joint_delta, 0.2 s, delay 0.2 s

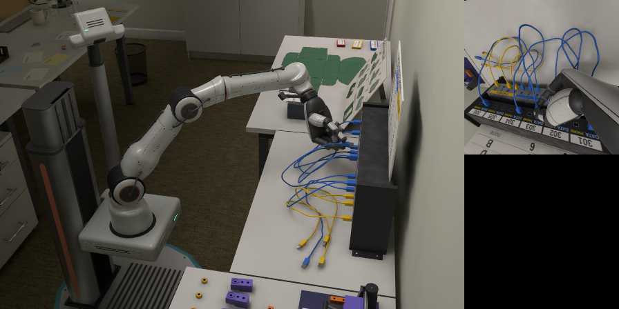R joints -34 36 57 -77 91 -124, 780 189 188, 76 -64 -3, -1 3 -100, 0, tips 22 53 176, 23 81 178, 10 64 89, -14 61 79, -32 59 72. Torso joints 237. Base. Camera 818 -1356 1144, -22 81 -55, 97 24 -3

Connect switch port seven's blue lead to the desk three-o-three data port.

R503509486502494494500t501518494i503481493m500500500r500500500l500500500 B500500500
